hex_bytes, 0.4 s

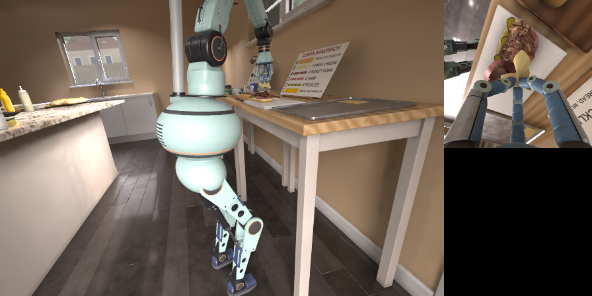R 242 28 1185, 1 100 -1, 98 -1 19, 4, tips 0 -12 145, 8 4 144, -9 4 144. Base. Camera 1028, -3 32 95, 100 9 0

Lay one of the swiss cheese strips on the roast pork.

98071C9B780D8047FFFFF800800800800800800800800800800800800
